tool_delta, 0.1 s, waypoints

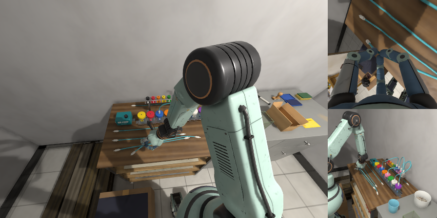R -103 658 276, -58 82 -2, 80 57 18, 8, tips 0 -21 148, 7 -2 144, -7 -3 144. Base. Head -6 50. Camera 1552, 0 77 64, 100 0 0

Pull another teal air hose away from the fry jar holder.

R498494544502503498505t500501500i482497490m519499490 B500500500 E497500
